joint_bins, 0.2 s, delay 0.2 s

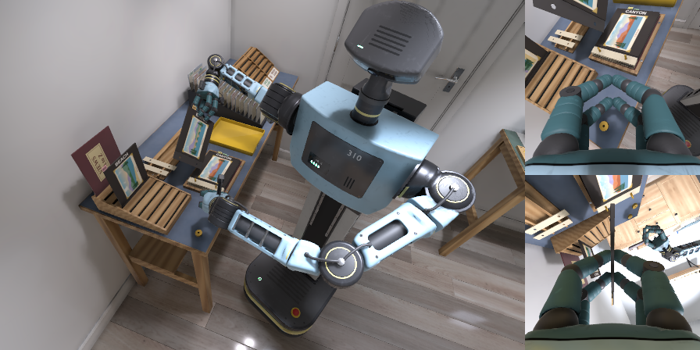R joints -50 21 93 91 -67 110 34, 104 -562 1037, 73 43 -53, -24 89 38, 0, tips 19 -6 130, 19 7 131, -19 6 131, -19 -7 131. L joints 65 -12 -93 68 -77 47 -160, 292 -294 939, -36 -66 -66, -75 63 -23, 0, tips 19 6 130, 19 -7 130, -19 -6 130, -19 7 131. Torso joints 755. Base. Camera 638 140 1667, -56 -39 -73, -66 74 11

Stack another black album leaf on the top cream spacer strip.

123 117 112 115 144 123 149 0 128 128 128 128 128 128 128 128 128 128 128 128 128 128 128 128 128 128 128 0 128 128 128 128 128 128 128 128 128 128 128 128 128 128 128 128
